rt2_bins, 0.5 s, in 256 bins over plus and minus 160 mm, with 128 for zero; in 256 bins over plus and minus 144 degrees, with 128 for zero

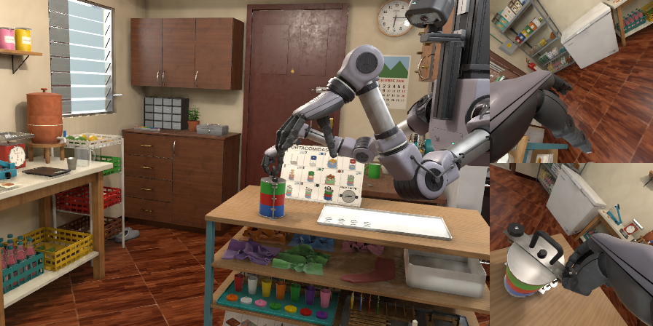R 589 -578 965, 0 0 -100, 99 14 0, 18, tips 15 30 124, 22 63 125, 5 63 125, -12 42 56, -28 39 51. L 592 425 1214, 0 0 -100, -100 0 0, 96, tips 15 12 123, 26 -105 124, 5 -106 125, -16 -106 122, -40 -102 103. Base. Camera 742 1395 1357, -1 -98 -18, -100 1 4

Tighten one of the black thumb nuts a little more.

0 128 128 127 128 128 110 246 128 128 128 128 128 128 128 128 128 128 128 128 128 128 128 128 128 128 128 128 128 0 128 128 128 128 128 128 128 128 128 128 128 128 128 128 128 128 128 128
